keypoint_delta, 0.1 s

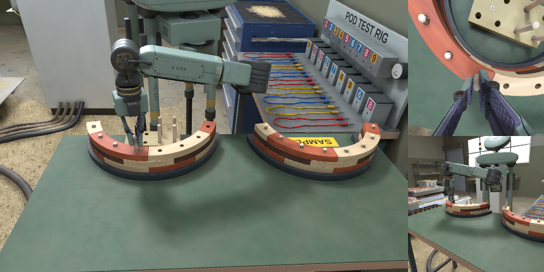R -182 526 725, 0 100 -2, 92 0 39, 10. Base. Camera 636, 2 58 82, 100 -4 0

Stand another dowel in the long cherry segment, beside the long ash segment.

R500521498489500497511500507 B500500500
